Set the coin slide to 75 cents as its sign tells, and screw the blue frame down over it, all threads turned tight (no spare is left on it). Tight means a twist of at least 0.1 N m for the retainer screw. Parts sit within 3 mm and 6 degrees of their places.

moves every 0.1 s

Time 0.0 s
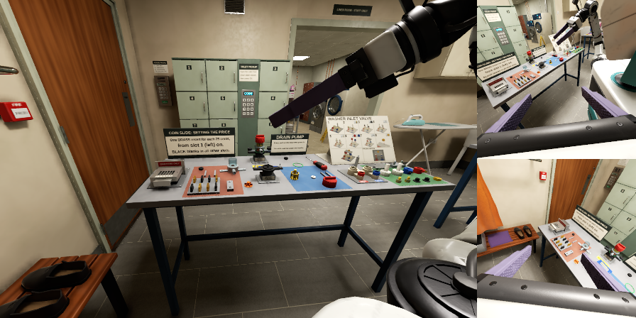C521 R525510341433555550555493583128e614534303 L449518257557545569578498437128e384555188 E455522

hold
R500498500 L500498500
R500492500e500492500 L500492500e500492500
R500485500e500485500 L500485500e500484500
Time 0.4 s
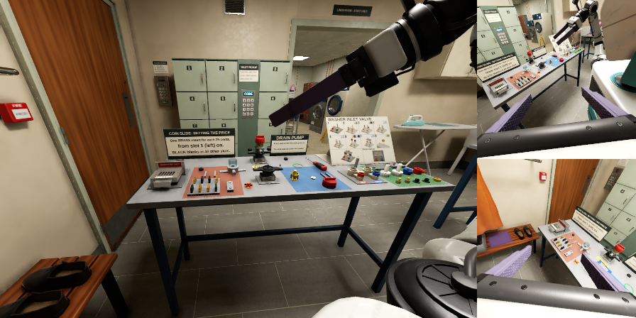C521 R525510341433555550555493583128e614534303 L449518257557545569578497437128e384555188 E455522

R500478500e500479500 L500478500e500479501
R500475500e499475500 L500475500e500476502
R500476500e500476500 L500476500e500476501
R500478500e500478500 L500478500e500478500
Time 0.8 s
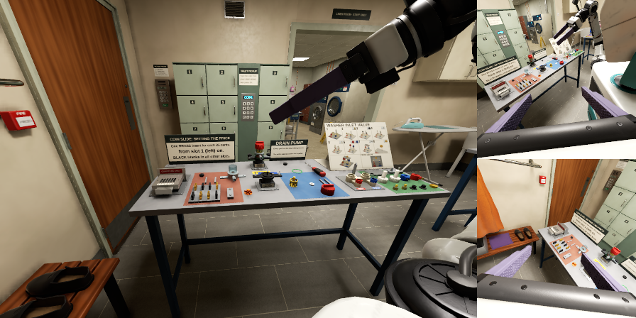C521 R525509341433555550555493583128e614533303 L449516257557545569578497437128e384554189 E455522

R500478500e500478500 L500478500e500478499
R500478500e500479500 L500479500e500479499
R500480500e500480500 L500480500e500480500
R500480500e500480500 L500480500e500480500
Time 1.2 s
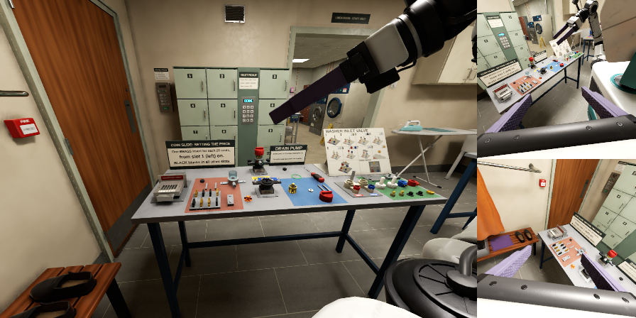C521 R525508341433555549555493583128e614533303 L449516257557545569578497437128e384554189 E455522

R500480500e500481500 L500480500e500480499
R500485500e500485500 L500485500e500485498
R500492500e501492501 L500492500e501492498
hold
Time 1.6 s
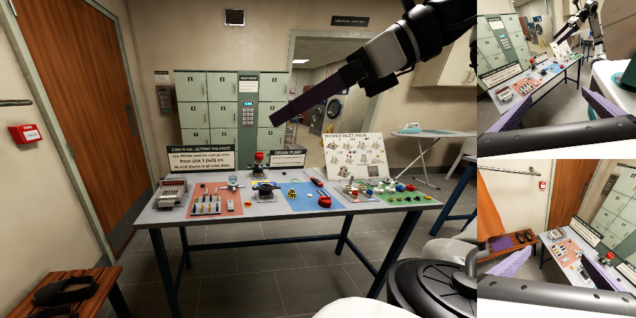C521 R525510341433555550555493583128e614534303 L449518257557545569578498437128e384555188 E455522

hold
hold
R500500500
hold
B502500497
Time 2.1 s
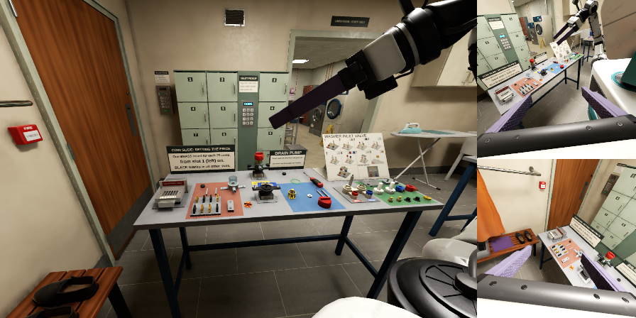C521 R525511341433555550555493583128e614534304 L449519257557545569578498437128e384555188 E455522

B505500489
B510500478
R500500501 B516500468
B521499458
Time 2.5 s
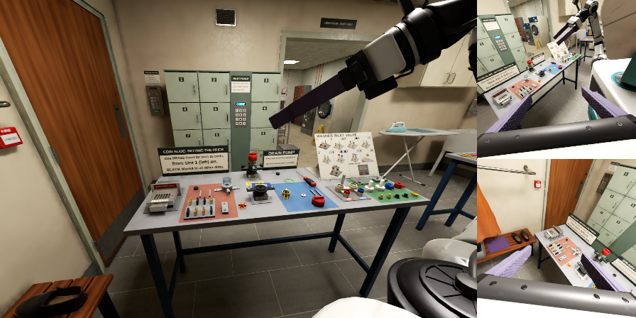C521 R525511341433555550555493583128e614534304 L449519257557545569578498437128e384555188 E455522

R500500501 B525499449
B528498442
L501500501 B531498435
B534498430
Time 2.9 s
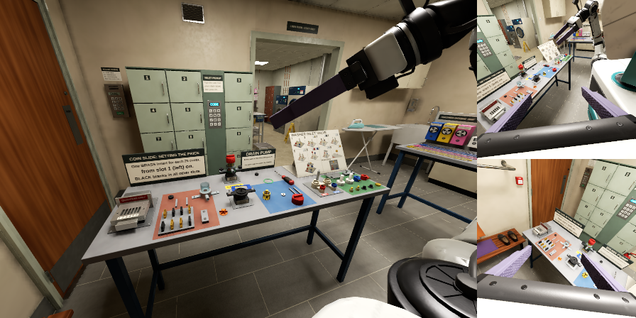C521 R526510341433555550555493583128e614534304 L449519258557545569578498437128e384555188 E455522

B536498425
B538497422
R501500500 B539497420
B539497420
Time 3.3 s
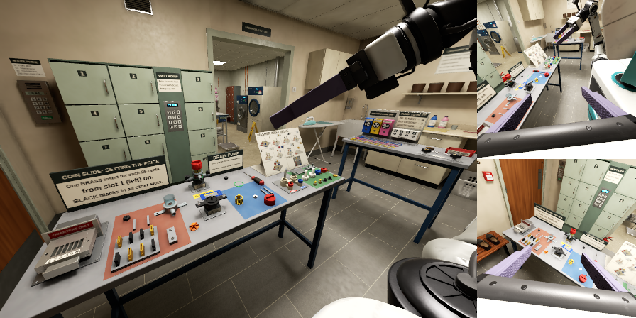C521 R526510341433555550555493583128e614534303 L449519258557545569578497437128e385555188 E455522

B538497422
B536497424
B534498428
B532498433
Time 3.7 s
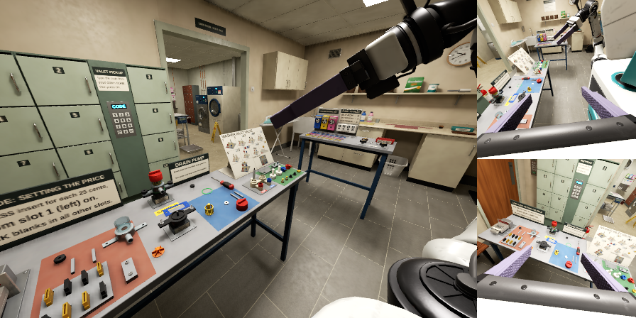C521 R526510341433555550555493583128e614534303 L449519258557545569577497437128e385555188 E455522

B530498439
B526499447
B522499455
R500500499 B517499464
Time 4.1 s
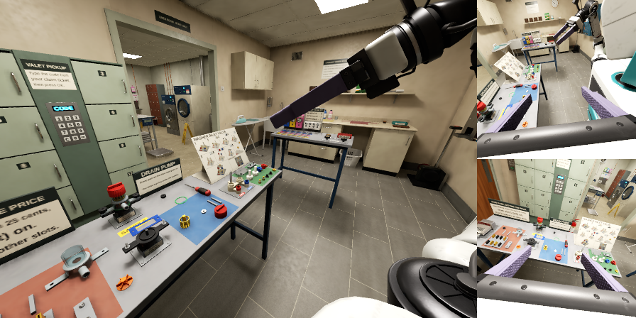C522 R526510341433555549555493583128e614534303 L449519258557545569577497437128e385555188 E455522

B512500474
R500500500 L500500499 B507500484
R499500499 B504500496
B509500510
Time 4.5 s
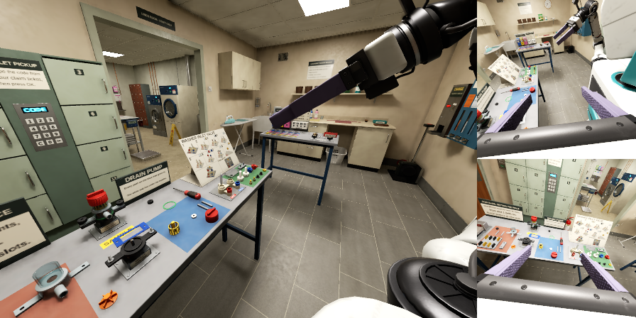C521 R525511341433555550555493583128e614534304 L449519257557545569578497437128e384555188 E455522

B521501528
R497500502 L497501501 B534501544
R495501503 B545502556
B550503563
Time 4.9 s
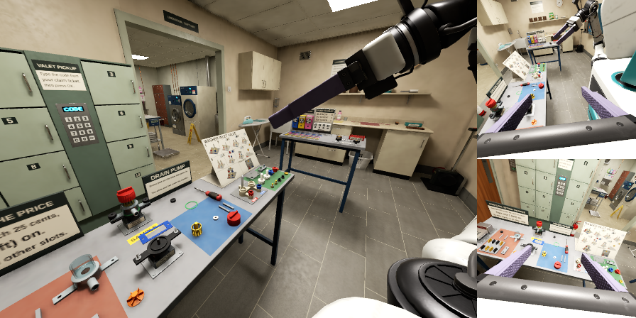C521 R525511341433555549555493583128e614534304 L449519257557545569578498437128e384555188 E455522

R498500500 B551503564
B546502559
B538502548
B526501533
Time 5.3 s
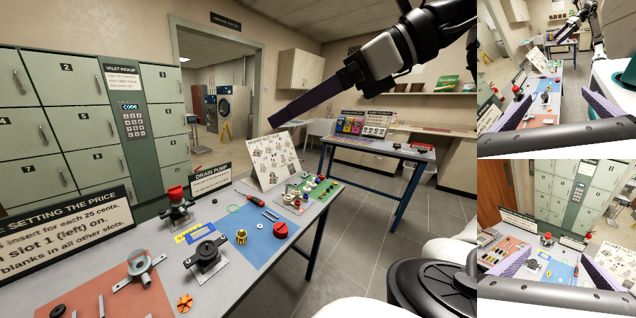C522 R525511341433556549555493583128e614534303 L449519257557545569578497437128e385555187 E455522

R503499498 L502499498 B511501515
R504499498 L503499499
hold
hold
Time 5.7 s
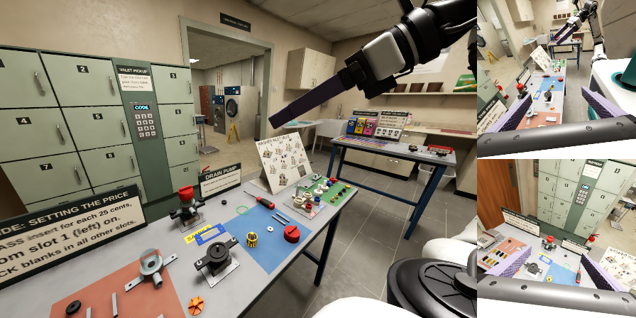C521 R525510341433555550555493583128e614534304 L449519257557545569578498437128e384555188 E455522

hold
hold
hold
E501501
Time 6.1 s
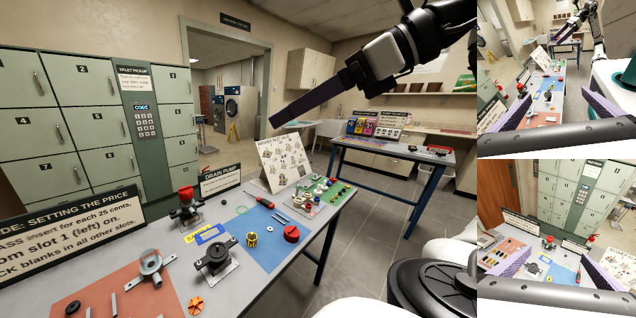C521 R525511341433555550555493583128e614534304 L449519257557545569578498437128e384555188 E455522

E514513
E542538
E575568
E599590
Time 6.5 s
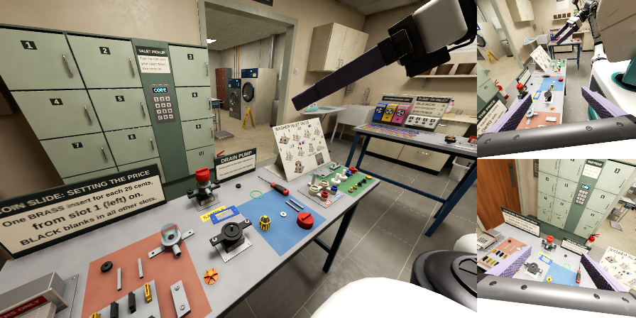C529 R541508337441555559567493574128e624531287 L454516265566545560568498427128e380552205 E463529

E604596
E588581
E557552
hold
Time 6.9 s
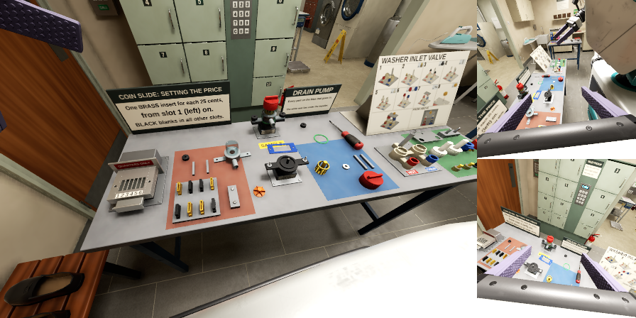C550 R579501317468555577590493543128e636525239 L471509283584545530535498406128e380545256 E485550

hold
hold
hold
hold
hold
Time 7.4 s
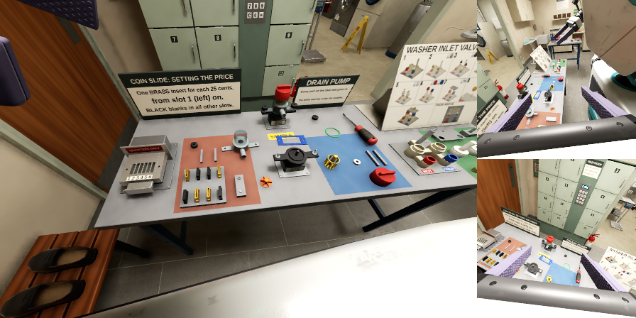C551 R582500314471555578592493540128e636524234 L473508285585545527531498405128e381545261 E487552

R488504503500496500460
R475509507499492500460
R462514511499488500460
R454517513499485500500
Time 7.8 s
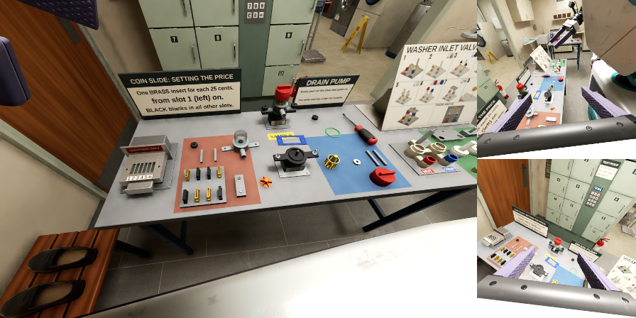C551 R570505317461556573585493552098e637524240 L473508285585545527531498405128e381545261 E487552

R450519513499483500460
R449521512498482501460
R449523509498482501500
R450525506499483501500
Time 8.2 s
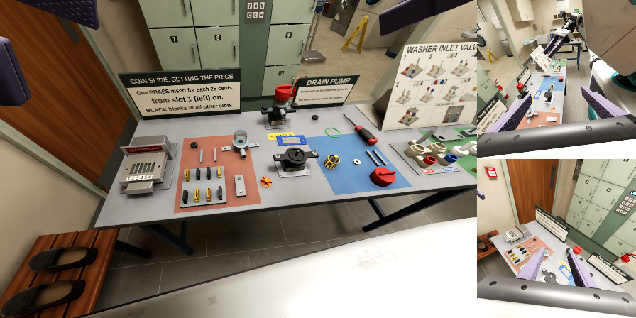C551 R548515322443558558569495572050e636523251 L473509285585545527531498405128e381545261 E487552

R452527504500484500500
R454530501499484500500
R455532499499484500500
R456534497499484501500
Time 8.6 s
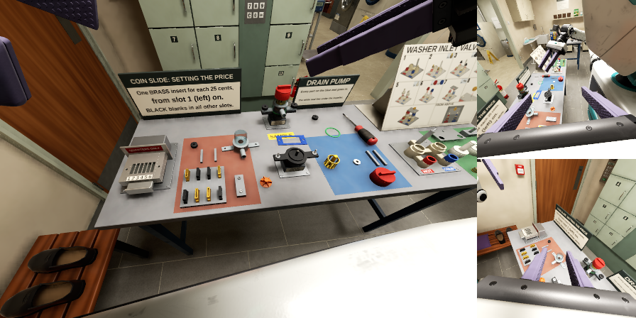C551 R528529322432560542550496586048e634514253 L473508285585545527531498405128e381545261 E487552

R458536495499485500500
R460537493500485500500
R461538491500485500500
R463539490499486500500
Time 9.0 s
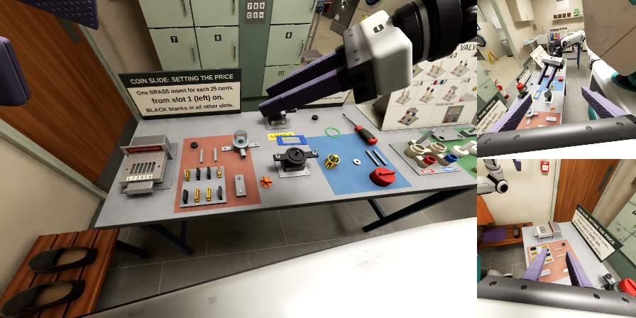C551 R511545318424561525530498595048e628504262 L473508285585545527531498405128e381545261 E487552

R465540488499487500500
R466542486500487500500
R468543485500487500500
R469543485500488499500
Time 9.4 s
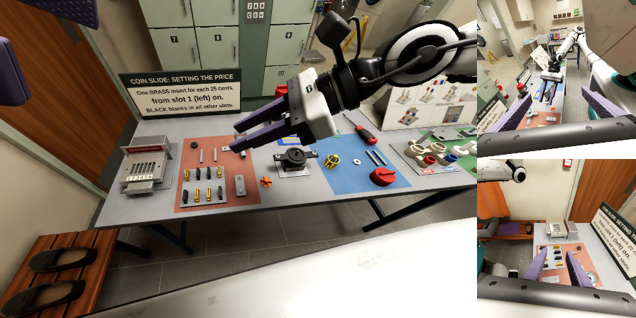C551 R496563312421561510511499599048e618499278 L473508285585545527531498405128e381545261 E487552

R469542485500488499500
R469543484499488499500
R470544485499489500500
R473544487500490500500
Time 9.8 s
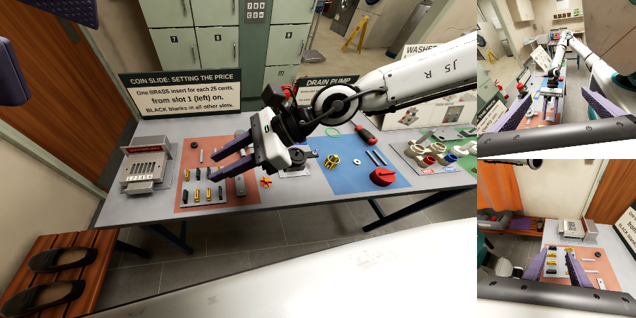C551 R483582306422562496495500600048e603502297 L473509285585545527531498405128e381545261 E487552

R483542492500493500500
R494538496
R500528499501499500500
R500518500
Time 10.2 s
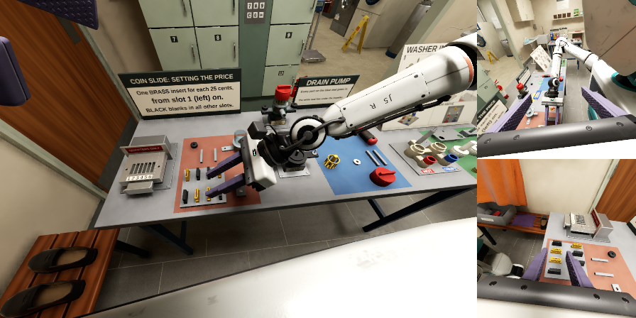C551 R480596304422562492490500599048e595511306 L473508285585545527531498405128e381545261 E487552

R500509501
R500503500500500499500
hold
R500500500
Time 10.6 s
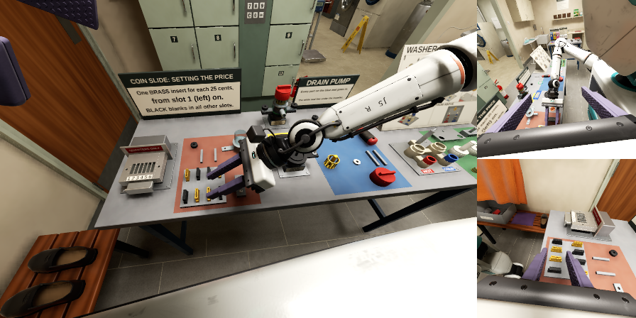C551 R480597304422562492490500599048e594511307 L473508285585545527531498405128e381545261 E487552

hold
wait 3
R503499503500501500500
R509497507501502499500
R515494512501503498500
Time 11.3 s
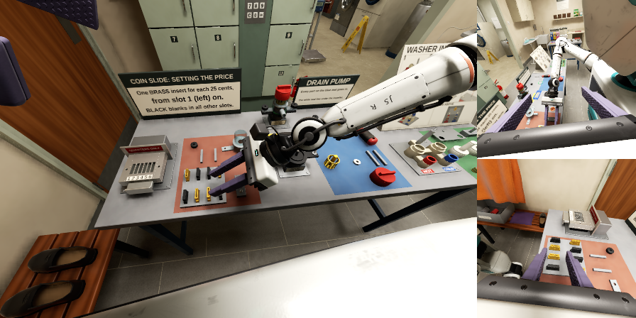C551 R483596306423563494492499600048e595511306 L473508285585545527531498405128e381545261 E487552

R520491516501504497500
R524489519501506497500
R528486520501507497500e525491478
R532484520501508497500e530493473
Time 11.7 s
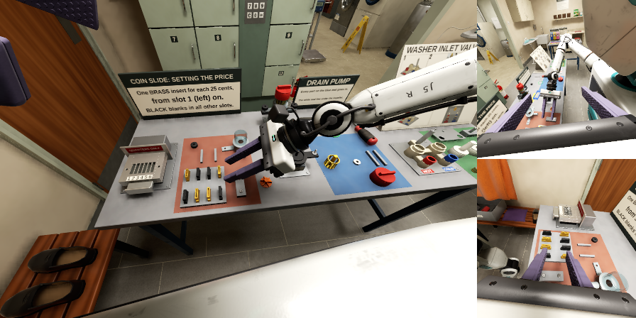C551 R494591315425566502501498600048e605507298 L473509285585545527531497405128e381545261 E487552

R535482520501509497500e529495470
R535480517500510498500e531499467
R534478514499510499500e531505465
R532478510498510500500e531509464
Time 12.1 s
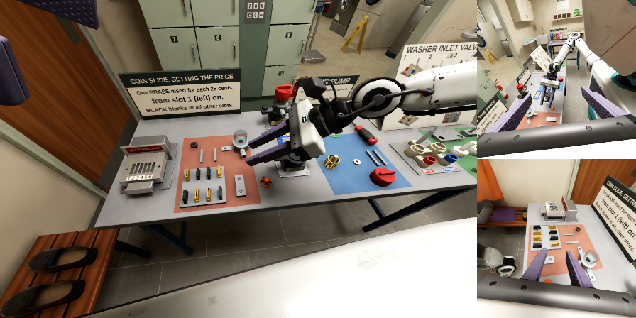C551 R509582322428568513516498599048e619507284 L473508285585545527531498405128e381545261 E487552

R529479505498509502500
R524480501498508503500
R519481497497507504500
R513483494497505505500
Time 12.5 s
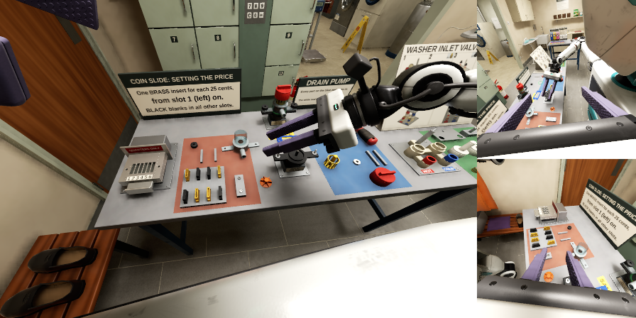C551 R519573321426564519527503596048e630517269 L473508285585545527531497405128e381545261 E487552

R507484492497503505500
R503486490497501505500
R499487488497500505500
R496488487497499505500e502532497 Le500501500
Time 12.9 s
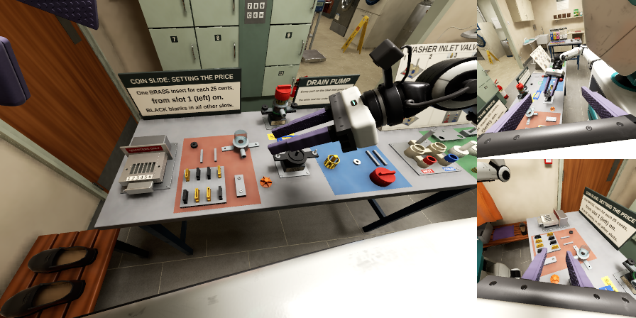C551 R519567317421559518528509595048e634534263 L473508285585545527531497405128e381545261 E487552

R494489488498498504500e500529500
R493491489499497503500e497526504
R493493490499497503500e497522504
R494494491499498502500e497518504
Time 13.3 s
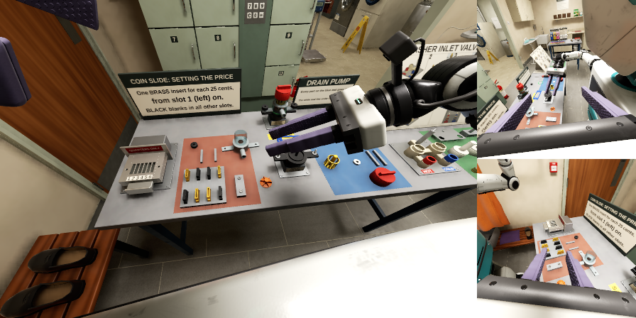C551 R516563312418555514524512596048e634545264 L473508285585545527531498405128e381545261 E487552

R495496493499498502500e496514504
R497497496e497508503
R499499498e499504501
Re499501501
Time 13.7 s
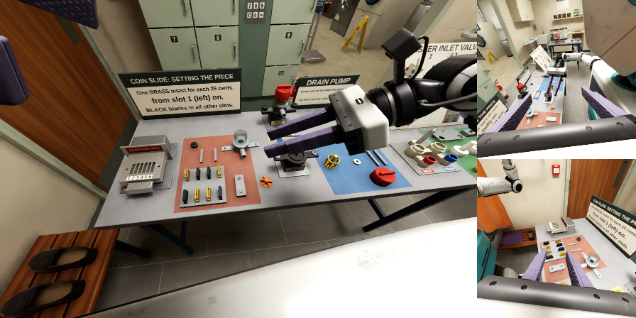C551 R515562311417554512523513597048e633549265 L473508285585545527531498405128e381545261 E487552

hold
hold
R492505502501498499500e494505512
R485510503502496499500e488515521
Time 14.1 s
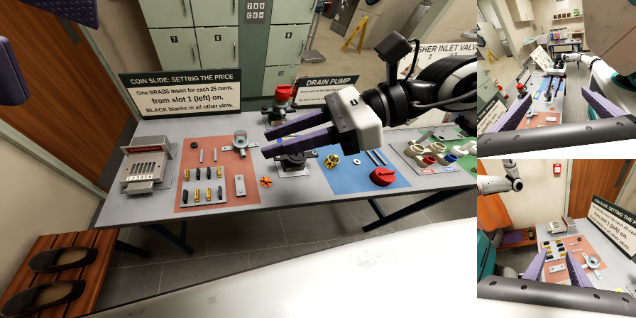C551 R513564311417555511521512597048e632550268 L473509285585545527531498405128e381545262 E487552

R477515503502494499500
R469521499502492498500
R464524493503490497500
R463525487504490497500
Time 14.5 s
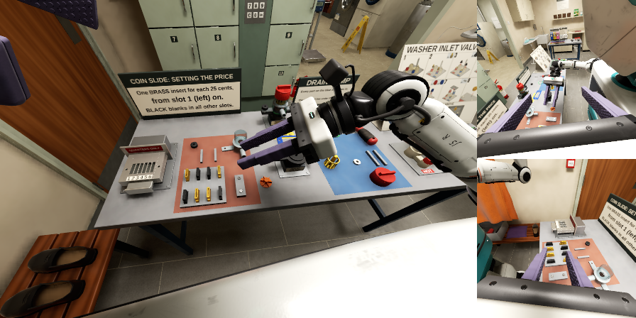C551 R500573310418557502508508599048e620564281 L473508285585545527531498405128e381545261 E487552

R464526487504491497500
R464527490504491497500
R465529493503491497500
R468532494503492497500
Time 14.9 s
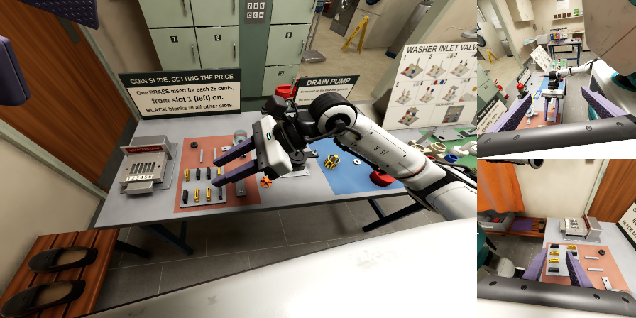C551 R484585305421561494495503600048e605575291 L473508285585545527531498405128e381545261 E487552

R474532495503493498500
R481529497502495499500
R489523498501497499500
R496517499
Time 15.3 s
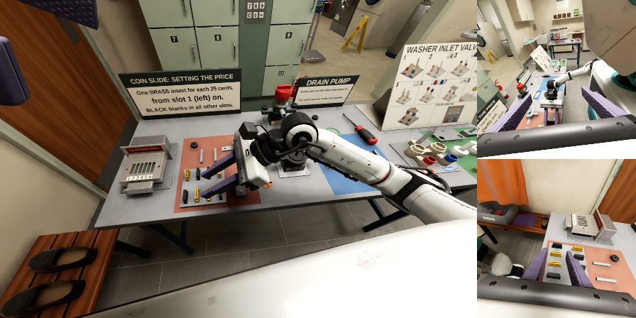C551 R477596304423562490488500599048e597581292 L473508285585545527531498405128e381545261 E487552

R500510500
R501504501
hold
hold
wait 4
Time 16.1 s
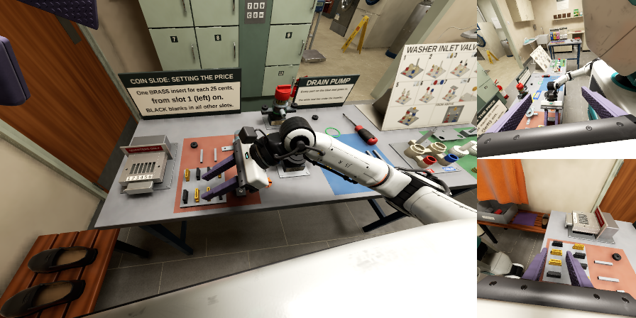C551 R477598304422562490488500599048e597582291 L473508285585545527531498405128e381545261 E487552

Re507487506
Re512475512
Re513470514
Re511471513
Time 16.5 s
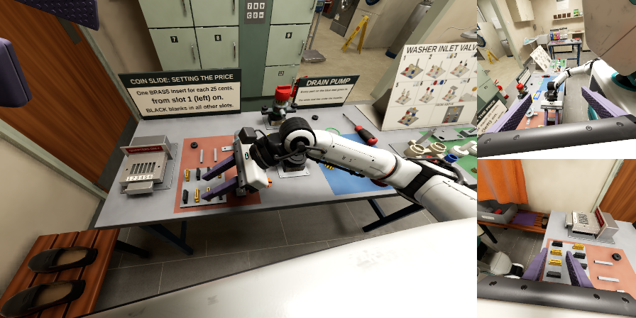C551 R477598304422562491488500599048e600574296 L473509285585545527531498405128e381545261 E487552

Re509472512
Re507472511
Re505472510
Re504473509
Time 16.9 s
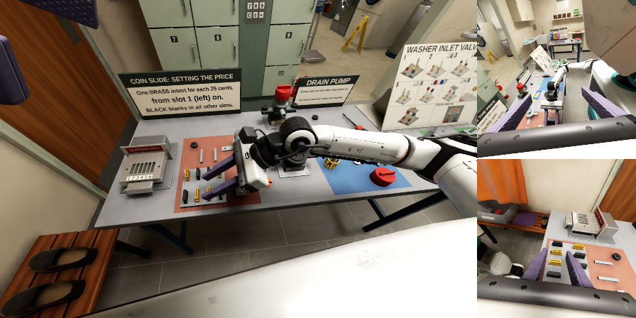C551 R477598304422562491488500599048e603562300 L473508285585545527531497405128e381545261 E487552

Re502473509
Re501474508
hold
R500500500
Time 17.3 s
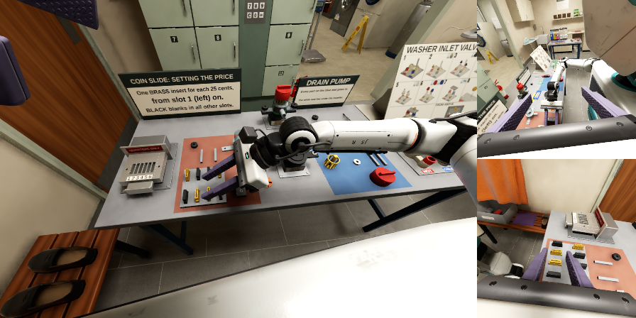C551 R477598304422562491488500599048e604552303 L473508285585545527531498405128e381545261 E487552

R500501500500500500500e500497501
hold
hold
R501507500
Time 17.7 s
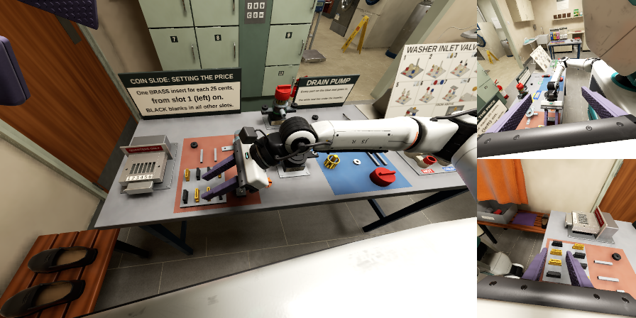C551 R477598304422562491488500599048e604551304 L473508285585545527531498405128e381545261 E487552

R501515501
R501519501
R500517501
R500510500500501500500
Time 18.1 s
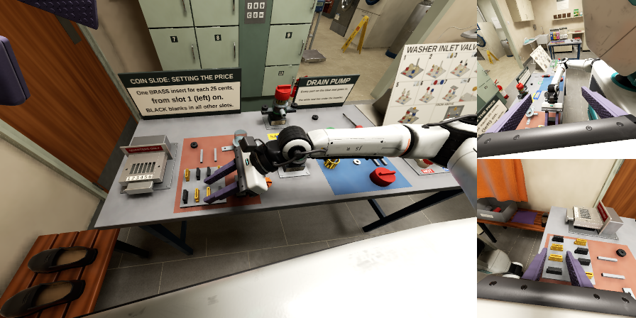C551 R477605305422562490488500599048e604554303 L473508285585545527531498405128e381545261 E487552

hold
hold
R500500500500500500460
R500500501500500500460
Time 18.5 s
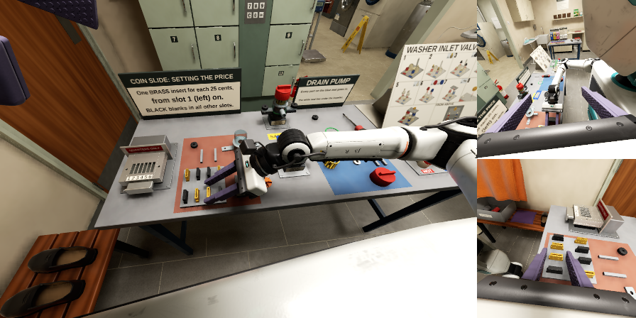C551 R477606304422562491489500599048e604555303 L473508285585545527531498405128e381545261 E487552

R500500501500500500460
R500500500500500500464
R500498500
R500489500
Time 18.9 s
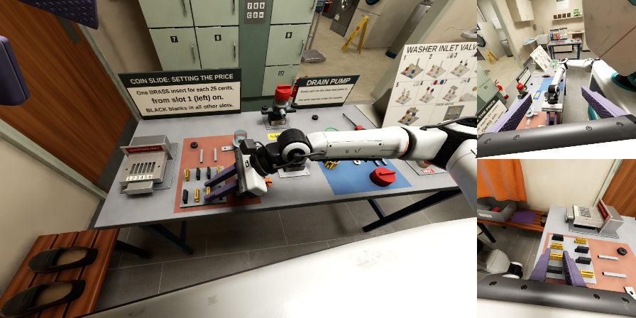C551 R477606305422562491489500599031e604555303 L473508285585545527531498405128e381545261 E487552

R499478501
R493473504
R484475508
R472480516
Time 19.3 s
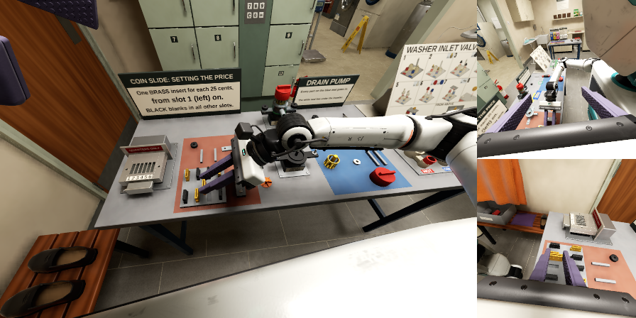C551 R474596307422562491489500599031e601551306 L473508285585545527531498405128e381545261 E487552

R462484522
R457486524e458494521
R455487523e457494518
R454489520e454495515
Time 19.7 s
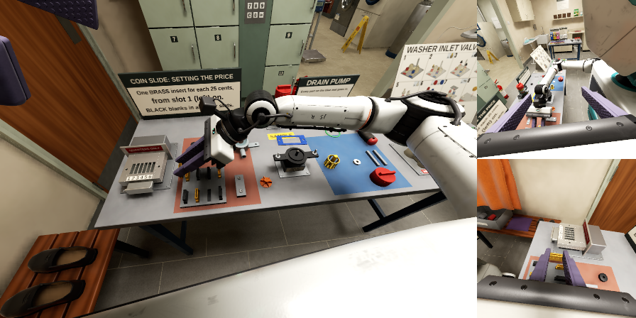C551 R456590316422562490488501599031e583549314 L473509285585545527531498405128e381545261 E487552

R452491516
R451492510
R451494506
R452496504
